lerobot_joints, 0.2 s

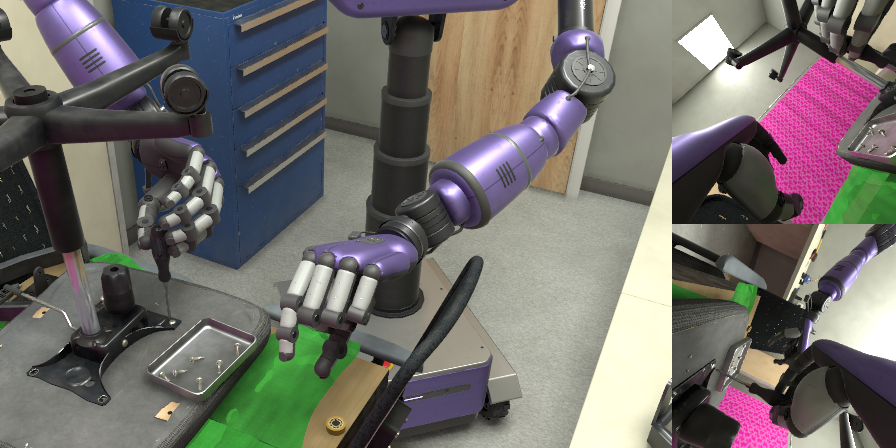R joints 3 99 -68 128 -80 -61 70, 535 -660 915, 86 -46 -21, 48 87 5, 26, tips 27 56 218, 37 107 219, 7 109 219, -21 102 213, -48 106 191. L joints 59 -15 -93 49 119 19 -68, 811 -475 846, 55 -51 -66, -27 64 -72, 45, tips 27 -33 218, 27 -132 220, 11 -76 130, -17 -71 116, -37 -68 104. Torso joints 506. Camera 1647 -705 1605, -81 26 -52, 29 96 2
{"right_j1.pos": 2.9, "right_j2.pos": 99.0, "right_j3.pos": -67.6, "right_j4.pos": 127.9, "right_j5.pos": -79.8, "right_j6.pos": -60.8, "right_j7.pos": 69.9, "right_grip.pos": 15, "right_thumb_x.pos": 26.6, "right_thumb_y.pos": 55.8, "right_thumb_z.pos": 217.6, "right_index_x.pos": 37.1, "right_index_y.pos": 107.1, "right_index_z.pos": 219.1, "right_middle_x.pos": 6.8, "right_middle_y.pos": 108.7, "right_middle_z.pos": 218.5, "right_ring_x.pos": -21.4, "right_ring_y.pos": 102.2, "right_ring_z.pos": 212.8, "right_little_x.pos": -47.8, "right_little_y.pos": 105.6, "right_little_z.pos": 191.4, "left_j1.pos": 59.0, "left_j2.pos": -15.2, "left_j3.pos": -92.6, "left_j4.pos": 48.9, "left_j5.pos": 119.5, "left_j6.pos": 19.0, "left_j7.pos": -68.3, "left_grip.pos": 27, "left_thumb_x.pos": 26.6, "left_thumb_y.pos": -32.8, "left_thumb_z.pos": 217.9, "left_index_x.pos": 26.6, "left_index_y.pos": -131.6, "left_index_z.pos": 219.7, "left_middle_x.pos": 10.6, "left_middle_y.pos": -75.9, "left_middle_z.pos": 129.7, "left_ring_x.pos": -17.4, "left_ring_y.pos": -70.5, "left_ring_z.pos": 115.6, "left_little_x.pos": -37.0, "left_little_y.pos": -67.8, "left_little_z.pos": 104.3, "t1.pos": 506.4}

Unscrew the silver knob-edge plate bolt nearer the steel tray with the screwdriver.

{"right_j1.pos": 4.3, "right_j2.pos": 93.6, "right_j3.pos": -66.5, "right_j4.pos": 132.7, "right_j5.pos": -65.3, "right_j6.pos": -67.8, "right_j7.pos": 56.0, "right_grip.pos": 7, "right_thumb_x.pos": 29.3, "right_thumb_y.pos": 83.8, "right_thumb_z.pos": 208.6, "right_index_x.pos": 35.8, "right_index_y.pos": 90.4, "right_index_z.pos": 213.6, "right_middle_x.pos": 7.5, "right_middle_y.pos": 98.8, "right_middle_z.pos": 215.0, "right_ring_x.pos": -21.4, "right_ring_y.pos": 102.3, "right_ring_z.pos": 212.8, "right_little_x.pos": -47.7, "right_little_y.pos": 105.6, "right_little_z.pos": 191.4, "left_j1.pos": 59.0, "left_j2.pos": -15.2, "left_j3.pos": -92.6, "left_j4.pos": 48.9, "left_j5.pos": 119.7, "left_j6.pos": 19.0, "left_j7.pos": -68.5, "left_grip.pos": 27, "left_thumb_x.pos": 26.6, "left_thumb_y.pos": -32.7, "left_thumb_z.pos": 217.8, "left_index_x.pos": 26.5, "left_index_y.pos": -131.1, "left_index_z.pos": 219.6, "left_middle_x.pos": 10.6, "left_middle_y.pos": -75.9, "left_middle_z.pos": 129.3, "left_ring_x.pos": -17.6, "left_ring_y.pos": -71.2, "left_ring_z.pos": 115.3, "left_little_x.pos": -36.7, "left_little_y.pos": -68.3, "left_little_z.pos": 103.9, "t1.pos": 506.4}
